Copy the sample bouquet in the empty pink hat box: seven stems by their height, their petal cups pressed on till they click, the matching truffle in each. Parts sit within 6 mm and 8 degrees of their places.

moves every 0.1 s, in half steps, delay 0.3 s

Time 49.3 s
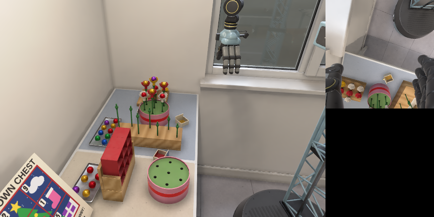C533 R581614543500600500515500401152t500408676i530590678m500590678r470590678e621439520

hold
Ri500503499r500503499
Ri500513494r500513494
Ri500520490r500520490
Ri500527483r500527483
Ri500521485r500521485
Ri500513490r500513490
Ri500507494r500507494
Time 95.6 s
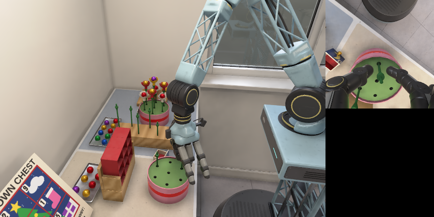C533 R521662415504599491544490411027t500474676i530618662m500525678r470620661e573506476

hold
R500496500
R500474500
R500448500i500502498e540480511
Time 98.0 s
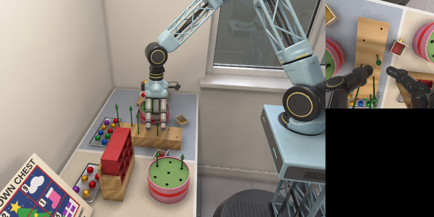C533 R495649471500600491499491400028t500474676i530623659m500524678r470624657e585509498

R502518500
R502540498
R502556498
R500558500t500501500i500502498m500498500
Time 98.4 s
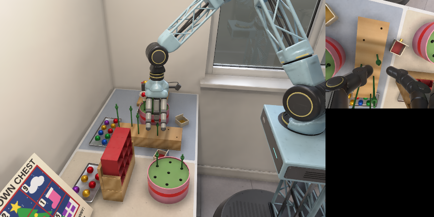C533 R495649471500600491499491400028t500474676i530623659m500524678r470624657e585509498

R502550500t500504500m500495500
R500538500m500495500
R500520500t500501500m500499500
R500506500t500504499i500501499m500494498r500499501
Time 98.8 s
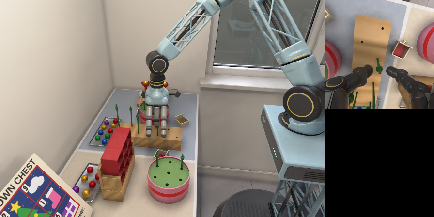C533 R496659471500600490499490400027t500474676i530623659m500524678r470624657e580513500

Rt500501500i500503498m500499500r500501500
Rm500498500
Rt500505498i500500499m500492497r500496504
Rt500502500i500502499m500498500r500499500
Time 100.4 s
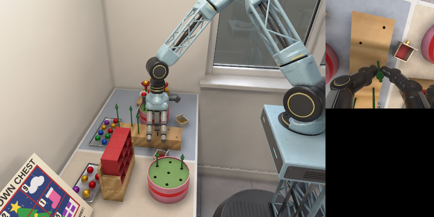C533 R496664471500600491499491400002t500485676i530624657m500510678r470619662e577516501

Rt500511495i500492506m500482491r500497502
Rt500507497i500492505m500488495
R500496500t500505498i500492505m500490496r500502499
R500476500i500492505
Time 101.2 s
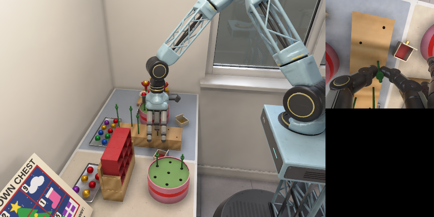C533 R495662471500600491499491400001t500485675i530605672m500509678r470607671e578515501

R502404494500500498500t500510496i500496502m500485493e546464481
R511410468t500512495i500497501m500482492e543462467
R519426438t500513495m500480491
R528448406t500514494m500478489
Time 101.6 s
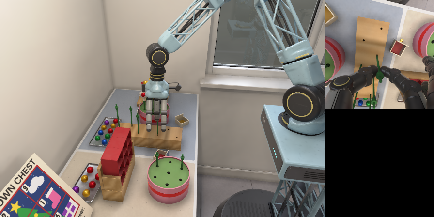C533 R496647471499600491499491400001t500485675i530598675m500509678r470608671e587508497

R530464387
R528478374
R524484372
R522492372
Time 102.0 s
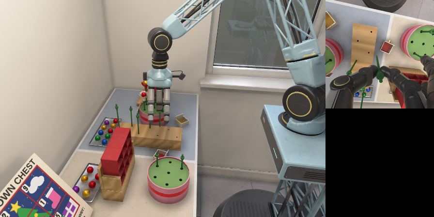C533 R499631459499600491499491400000t500486675i530595676m500509678r470608671e595499488

R518496372
R514500370
R508506372e461506465
R502518380e449514471
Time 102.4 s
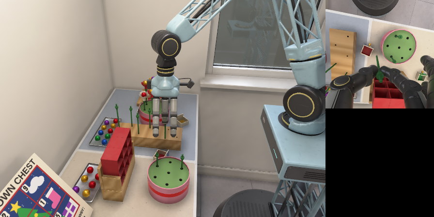C533 R505627433500600492499492400000t500486675i530595676m500509678r470608671e595494475

R496528396e440520473
R495536428
R499536464
R500522488
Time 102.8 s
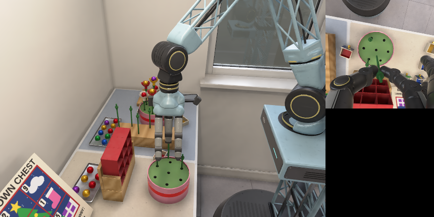C533 R507629406500600492499492400000t500486675i530595676m500509678r470608671e587495466

R500508498
Rt500509496i500499500m500485493
R500500502t500506498m500491496
hold
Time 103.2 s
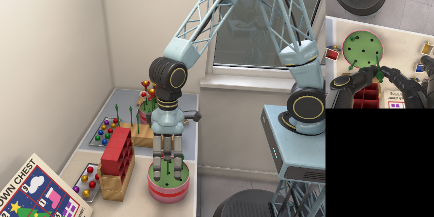C533 R506635396500600491499491400000t500486675i530595676m500509678r470608670e578499463

hold
R502516500498502502500
R504532500498502504500
R502538500498500504500t500507497i500501500m500489495
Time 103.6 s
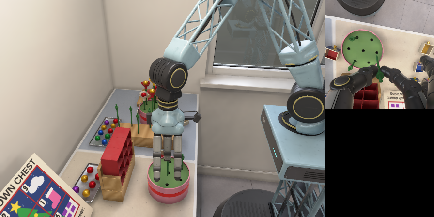C533 R506635396500600491499491400001t500485675i530594676m500510678r470608670e578499463

R500534498t500509496m500487494
R502530500t500507497m500489495
R502526500t500506498m500490496
R500522500
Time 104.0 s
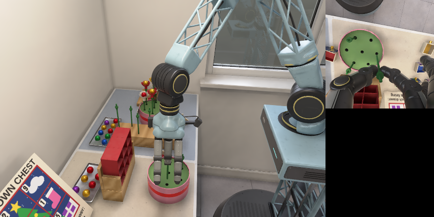C533 R506641396498599490498490401001t500485676i530594676m500509678r470608670e576500463

R500520500
R500512500
hold
R500500500
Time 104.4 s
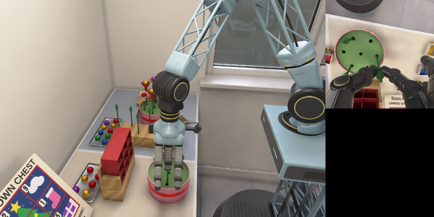C533 R507647396498599489499489401001t500485676i530595676m500510678r470608670e572502463

hold
R500502500
R500516500
R500532500
R500546500
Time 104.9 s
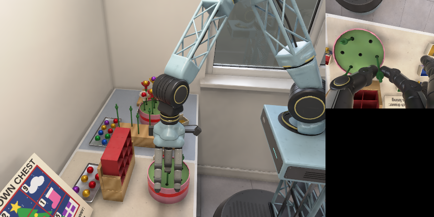C533 R507648396498599489499489401001t500485676i530595676m500509678r470608670e571502462

R500550500
R500542500t500507497m500489495
R500528502t500506497m500491496
R502514500t500502499m500497499
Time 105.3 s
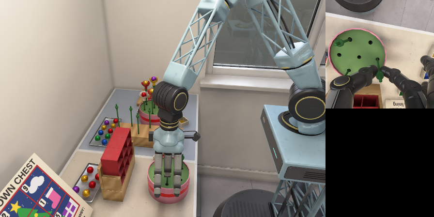C533 R507656396498599489499489401001t500485676i530595676m500509678r470608670e567505462

Rt500499500m500501500
hold
Rt500499500
Rt500498500m500500499
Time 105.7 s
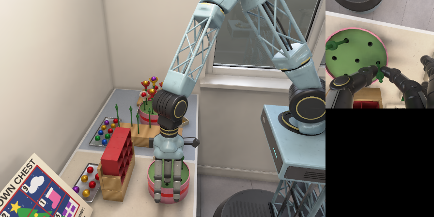C533 R507661396498599489499489401002t500485675i530595676m500510678r470608670e563508461

Rt500496500m500503499
Rt500492500i500510495m500509500r500506496
Rt500490500i500517491m500512500r500511492
Ri500517490r500511492
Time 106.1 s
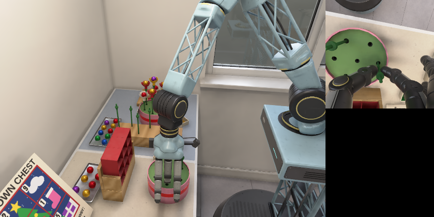C533 R507661396498599489499489401005t500483676i530595676m500512678r470608670e563508461

Rt500496500i500516489r500509492
Ri500514490r500506495
Ri500510492r500506495
hold
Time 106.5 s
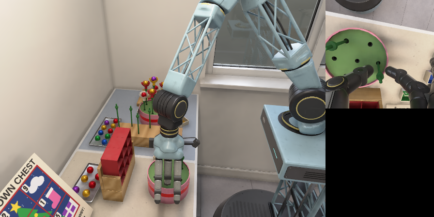C533 R507661396498599489499489401026t500474676i530612667m500523678r470618663e563507461

Ri500503498
hold
hold
R500476500
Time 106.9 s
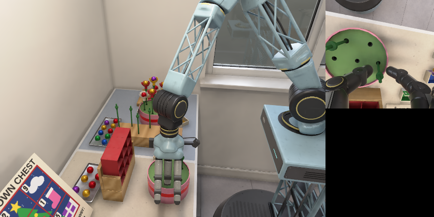C533 R507661396498599489499489401027t500473676i530623658m500524678r470624657e563507461

R500448500i500502498
R500420502
R498408504e560466519
R490414522500498500500
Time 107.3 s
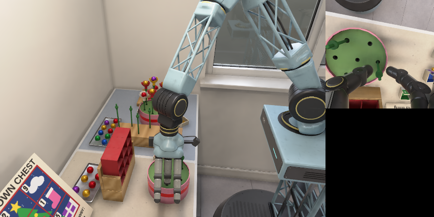C533 R506658396498599489499489401027t500473676i530623659m500524678r470624657e564507461

R477432546500496498500
R461452577500494498500
R450468603500492498500
R446478617500492498500
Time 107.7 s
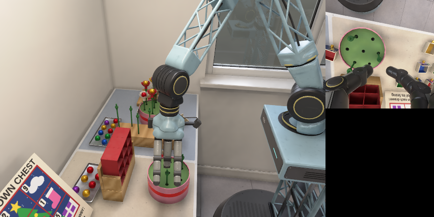C533 R505640399497599490500490401027t500473676i530623659m500524678r470624657e576500464

R444484621500494498500
R444490619500494498500
R446494621502494500500e493528562
R446498621502494500500
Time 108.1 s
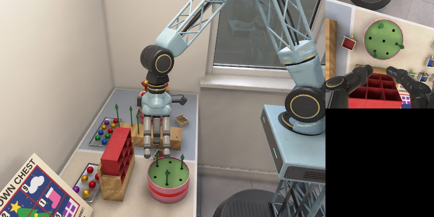C533 R495633420499599489505489401027t500473676i530623659m500524678r470624657e580501474

R448498621502496500500
R448500619502496500500
R446500619502496500500
R444502619502496500500
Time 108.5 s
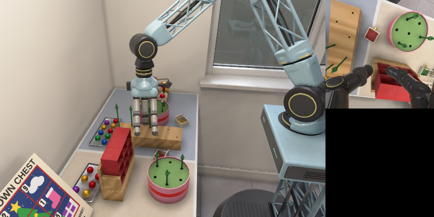C533 R484632445500599489510489401027t500473676i530623659m500524678r470624657e579507488

R446504617502494500500
R448510609502494500500
R452520599502492500500e473552542
R467532565502492500500e477544534
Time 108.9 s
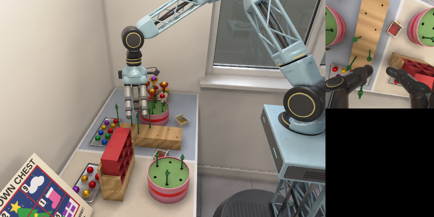C533 R472632470501599489513489401027t500473676i530623659m500524678r470624657e576515498

R483536534502494502500e484530520
R494522508e492512506
hold
R500500500502500500500
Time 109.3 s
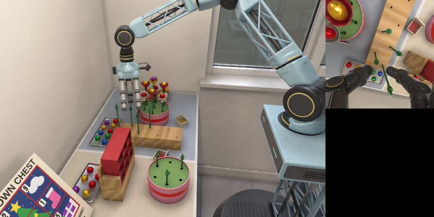C533 R464637488502599489518489402027t500473676i530623659m500524678r470624657e571525507

hold
hold
R502518496
R502538494
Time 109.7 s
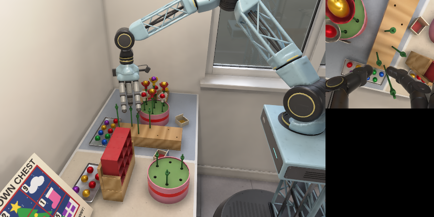C533 R463639489502600491519490402027t500473676i530623659m500524678r470624657e569527508

R500556496
R500558498t500501500i500502498
R502550500t500504500m500496500
R502538500
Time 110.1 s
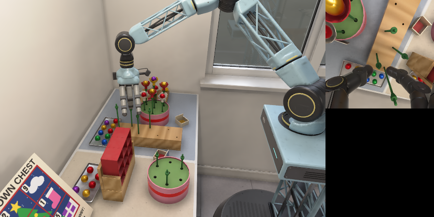C533 R463644488502600491519491402027t500473676i530623659m500524678r470624657e568528508

R500520500t500504500
Rt500502500i500502498m500498500
R500498500t500506498i500499500m500491497r500498502
Rt500502500i500503497m500498500r500500499
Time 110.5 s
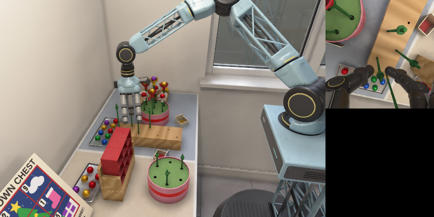C533 R464654488502600491519490402021t500477676i530622659m500521678r470624657e565532510

R500500500t500504500m500498501
Rm500499502
Rt500503501m500497501
Rt500503500m500495500
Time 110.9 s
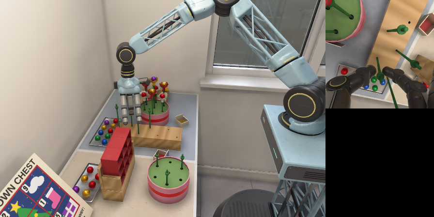C533 R463654488502600491519490402013t500480675i530619662m500516677r470622659e565533510

Rt500504500m500495500
Rt500504500m500495500
Rt500504500m500495500
Rt500503499i500503497m500493497r500505496
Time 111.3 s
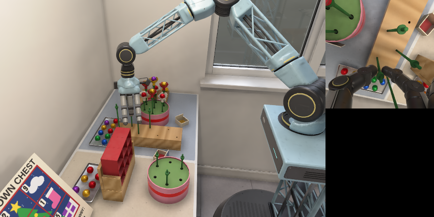C533 R463654488502600491519490402006t500484676i530621660m500513678r470619662e565533510

Rt500508496i500499500m500485492r500501499
Rt500514493i500495504m500477487r500497503
Ri500494505m500479489r500493506
Rt500514494i500495504m500478490r500493505
Ri500496503m500478489r500493505
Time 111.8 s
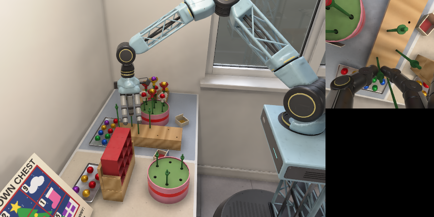C533 R463654488502600491519491402001t500485676i530619662m500510678r470620661e565533510

Rr500496503
hold
Ri500498501r500501499
R500496500
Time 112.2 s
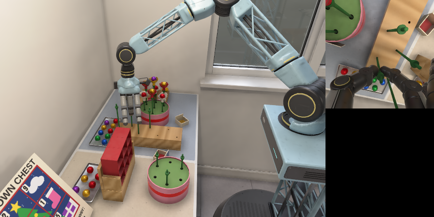C533 R463654488502600491519491402000t500486675i530611668m500510678r470609670e565533510

R500476500
R500452500i500496502r500497502
R500432500i500495503r500495503
R500424498i500495503r500496502e522472490
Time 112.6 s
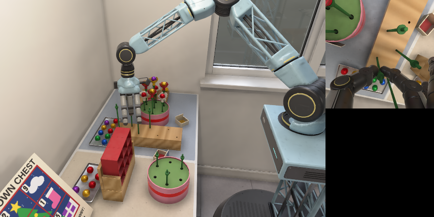C533 R463653488502600491519490402000t500486675i530608670m500510678r470608670e565533510

R500414498i500495502e522470488
R500408490i500497501r500498501e522468482
R503412462502498500500i500497501r500496502e519464470
R509426426i500495502e513460460
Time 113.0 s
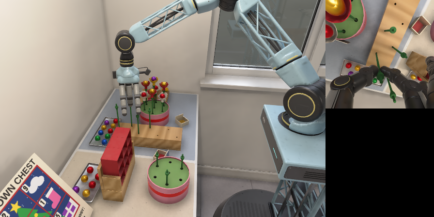C533 R463639488501600491519491402000t500486675i530603673m500510678r470603673e569527508

R522440396500496498500
R534448385i500496502r500497501
R544456381500496498500
R548462379
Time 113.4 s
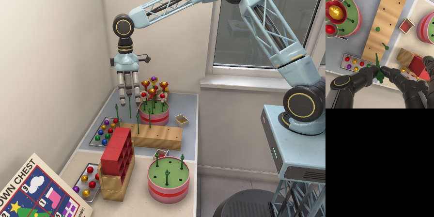C533 R465622477501600492520492402000t500486675i530597675m500510678r470600674e573519502

R552470379498498500500r500497501
R554476379498498500500
R556482379e521468454
R554490377
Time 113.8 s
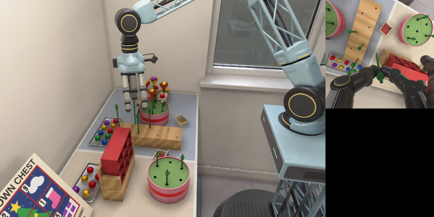C533 R474613452502600492522492403000t500486675i530595676m500510678r470597675e578509490

R554502379
R554514381
R550536393498498498500
R540554413
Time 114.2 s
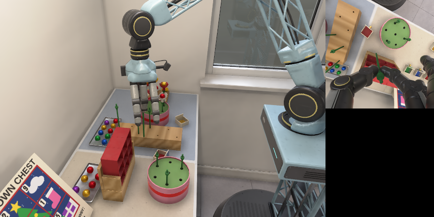C533 R486610427501600492523492403000t500486675i530594677m500510678r470594676e583501480

R523558446498498500500
R510550476498498500500
R504528494
R500510500
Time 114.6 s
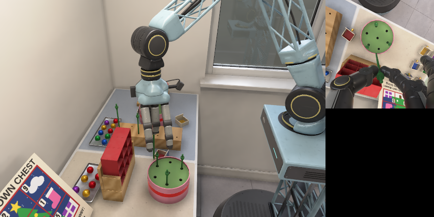C533 R495618406502600492524492403000t500486675i530594677m500510678r470594676e581499471

hold
R500500502
hold
hold
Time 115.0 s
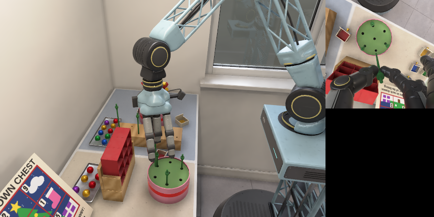C533 R496624404502600491524491403000t500486675i530594677m500510678r470594676e578501470

hold
R500500502
hold
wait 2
R498518500
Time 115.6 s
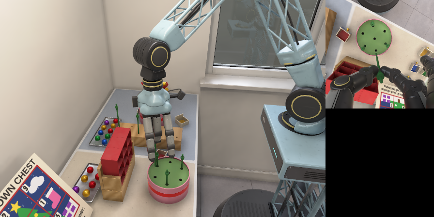C533 R496624404502600491524491403000t500486675i530594677m500510678r470594676e578501470

R498538500498500500500
R498548500
R500544500498500502500
R500536500e482516512
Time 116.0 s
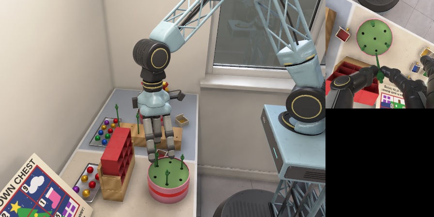C533 R496626405502600491524491403000t500486675i530594677m500510678r470594676e577501471

R500530502e484514510
R500526502
R502522498
R502514498
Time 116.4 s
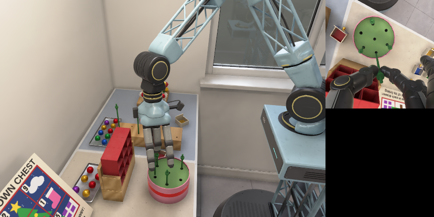C533 R495635405502599490524490404000t500486675i530594677m500510678r470594676e572505472

hold
hold
hold
R498516500
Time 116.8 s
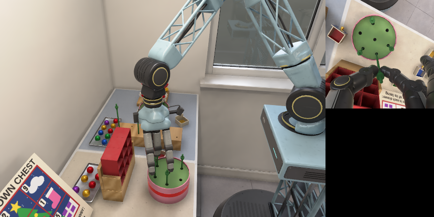C533 R495639405502599490524490404000t500486675i530594677m500510678r470594676e570506473

R498532500
R500546500
R502548500
R502542502
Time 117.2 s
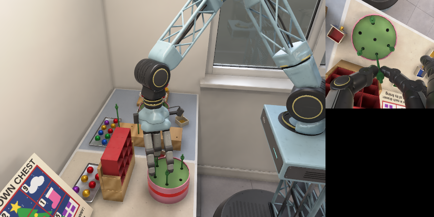C533 R495641405502599490524490404000t500486675i530594677m500510678r470594676e569507473

R500528500t500511496m500484493
R500514500t500504499m500494498
Rt500499500m500501500
hold
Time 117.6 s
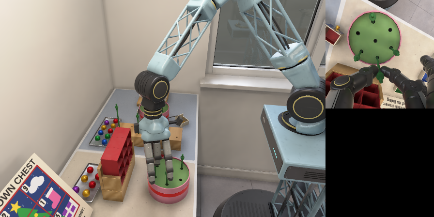C533 R495650405502599490524489404000t500486675i530594677m500510678r470594676e564510473

Rt500499499m500500499
Rm500500499
Rt500497500m500502500
Rt500492500i500510495m500508500r500510495
Rt500489500i500517491m500512500r500519489
Rt500491500i500517490r500520488
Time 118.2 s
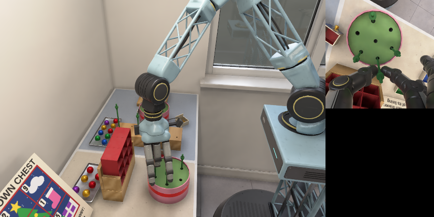C533 R495651405502599490524490404004t500484675i530594677m500512678r470594676e563511472

Rt500495500i500516489r500518488
Ri500514489r500511492
Rr500508494
Ri500506495
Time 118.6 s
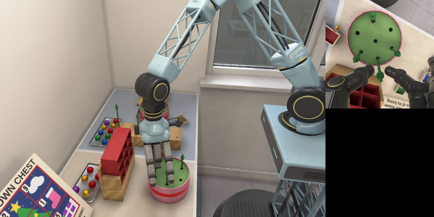C533 R495651405502599490524490404024t500475675i530609669m500522678r470611667e563511472

hold
Rr500501499
Ri500501499
hold
